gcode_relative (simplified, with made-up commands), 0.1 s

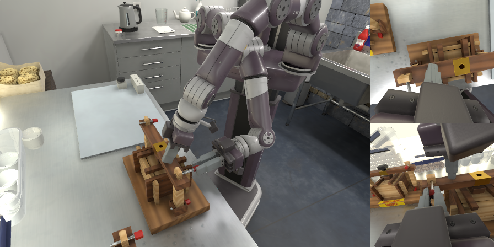R 556 102 189, 87 -45 -17, -46 -89 2, 13. L 587 18 198, 24 -25 -94, -74 -67 -1, 0. Base. Camera 964 334 673, -67 -46 -58, -59 81 4

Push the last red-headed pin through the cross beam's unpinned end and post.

T1 G91 G1 X6.7 Y-3.4 Z0.6 A0.0 B0.0 C-0.3 S0.0
